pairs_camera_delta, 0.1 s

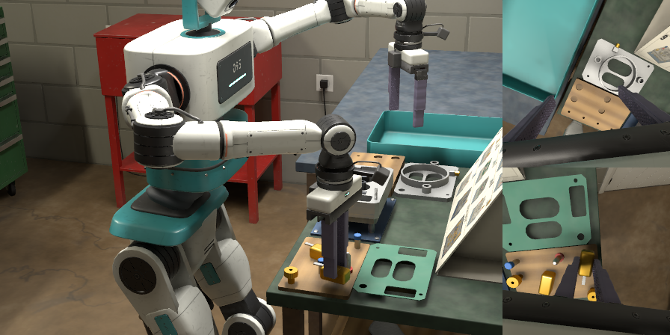R 155 183 1494, 4 93 38, -54 34 -77, 27. L 379 -133 1985, 4 92 38, 26 36 -90, 128. Base. Camera 794, -4 -92 -38

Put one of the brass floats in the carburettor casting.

R: position x=+4 y=-41 z=+1 rotation rx=+0.0 ry=-0.9 rz=-0.4 grip=-6 | L: position x=+0 y=+0 z=+0 | base forward=+0 left=+0 turn_left=+0.0
